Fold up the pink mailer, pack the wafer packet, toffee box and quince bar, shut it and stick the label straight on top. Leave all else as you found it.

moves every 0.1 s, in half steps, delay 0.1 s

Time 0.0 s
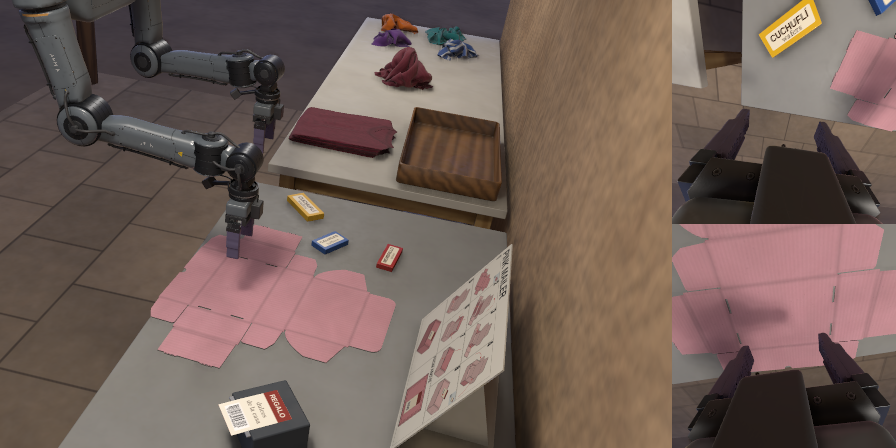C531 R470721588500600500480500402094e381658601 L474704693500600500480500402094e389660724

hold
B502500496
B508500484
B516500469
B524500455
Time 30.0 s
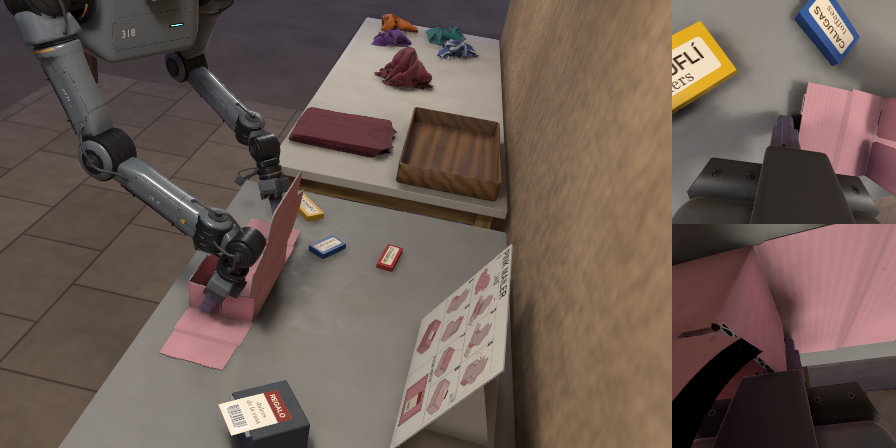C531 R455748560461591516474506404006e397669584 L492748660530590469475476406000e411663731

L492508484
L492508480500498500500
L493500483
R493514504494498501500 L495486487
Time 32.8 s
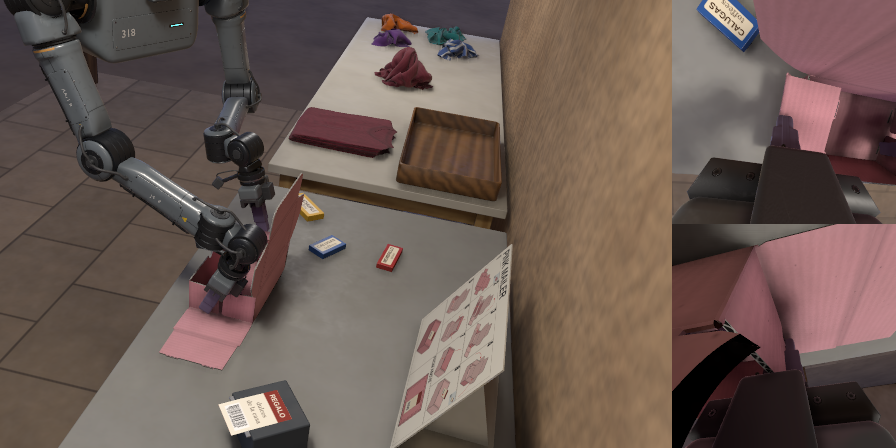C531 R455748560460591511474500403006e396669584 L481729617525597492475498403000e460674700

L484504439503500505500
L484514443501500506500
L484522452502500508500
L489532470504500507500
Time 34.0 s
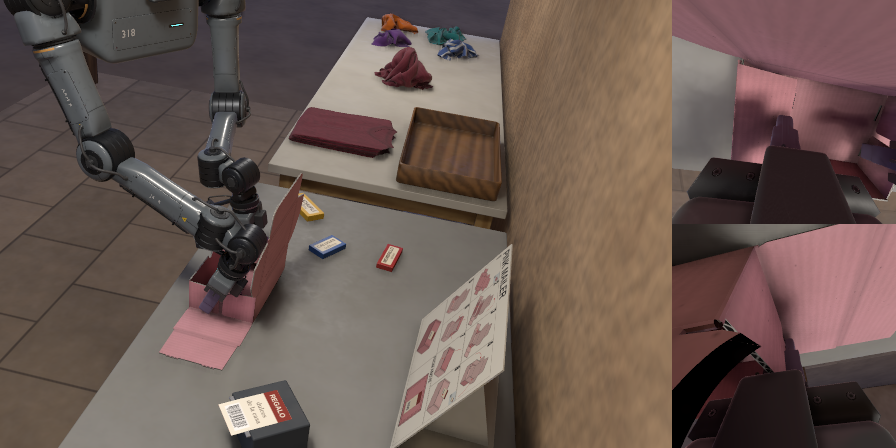C531 R455748560460591511474500403006e396669584 L477741602524597499476505403000e448676683

L504536525504502478500
R490518503 L509522534502502478500
R491518500 L509510538503502480500
R490518498 L509504538502502483500
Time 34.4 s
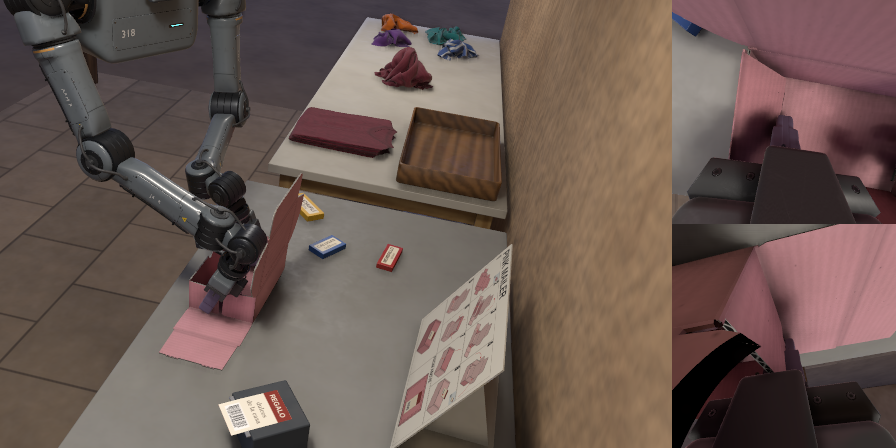C531 R455748560460591511474500403006e396669584 L478746606538593500475510404000e451676686

R489518497 L510502540500500487500
L510500540
L512502539503500496500
L514510531
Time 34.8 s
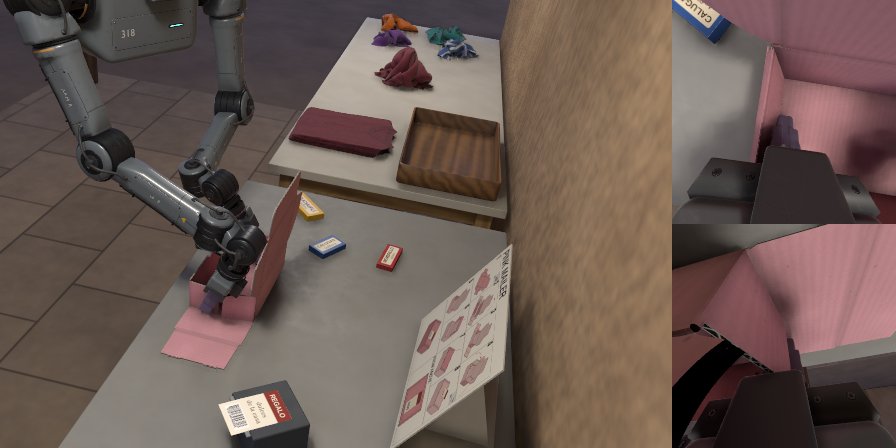C531 R455748561461591512472501404008e396669584 L479746612544590499475511404000e452676690

L510518524
L510522519
R486516494499494503500 L509522518
L508524516
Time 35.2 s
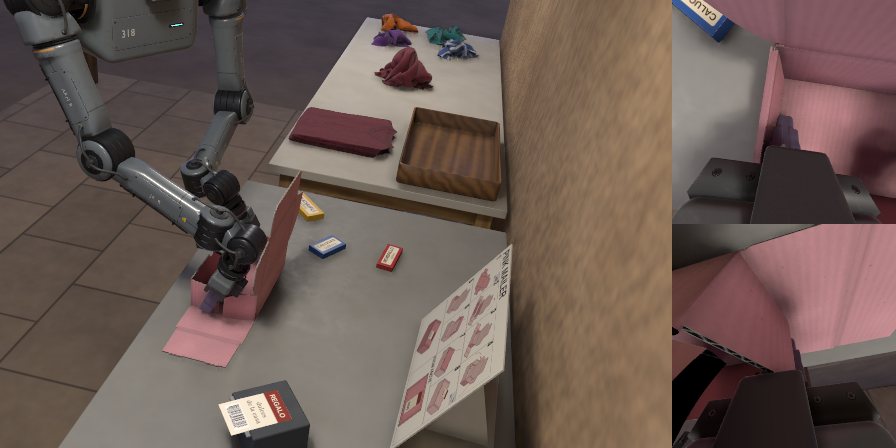C531 R455748561461591512472501404008e396669584 L479748613544590499476511404000e451676691

L508524516
hold
hold
L501492502496498505500
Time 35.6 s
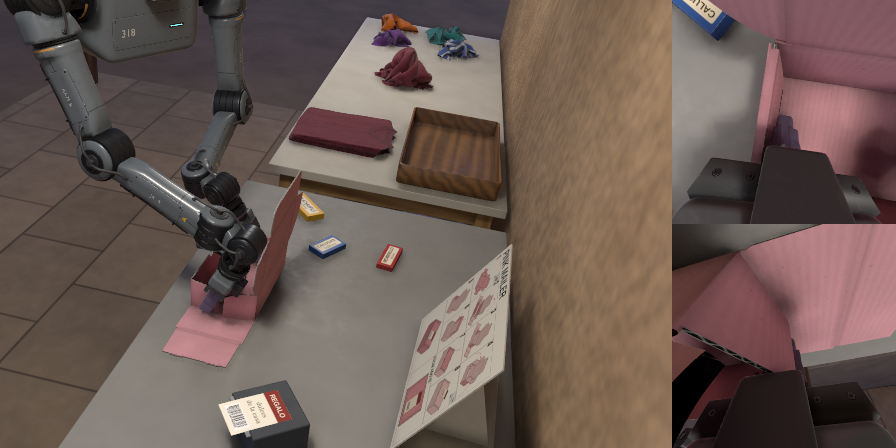C531 R455748561461591512472501404008e396669584 L479749613544590500476512404000e450676691

L494464489492496511500
L497434481491498509500
L501420481493500504540e595478484
L503414485495500503500e643456475
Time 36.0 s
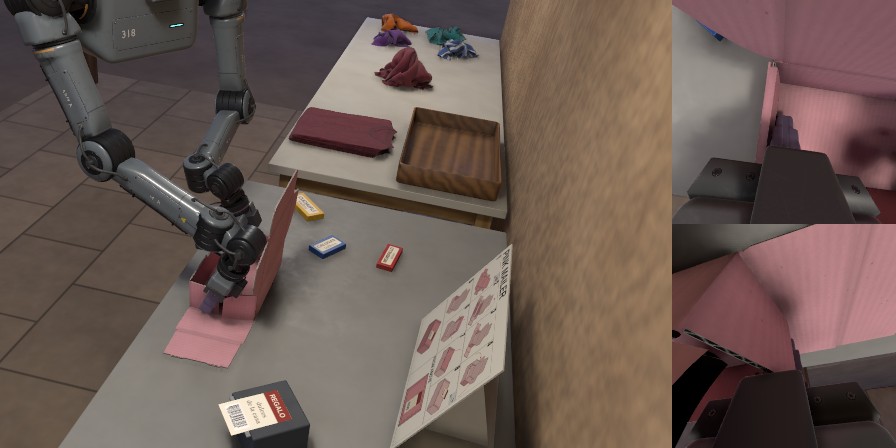C531 R455748560461591511474501404007e396669584 L479739610539592497477506403000e461674689

L507418496497500504500e642444482
L503442528498500505500e596456524
L499476555499500507500e538484564
R489516501 L497524542498500505500e453526570
